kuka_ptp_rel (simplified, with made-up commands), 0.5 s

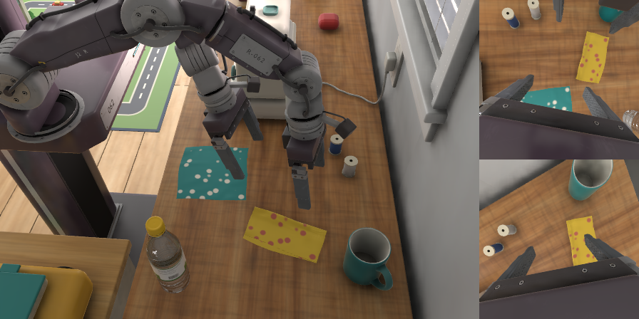R joints -2 59 68 -6 45 20, 582 -194 116, 14 -7 -99, -25 -97 3, 110. L joints -44 49 96 -30 20 55, 441 -125 115, 33 -9 -94, -27 -96 0, 110. Torso joints 667. Camera 526 -752 823, -11 65 -75, 99 10 -5

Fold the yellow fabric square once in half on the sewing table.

END
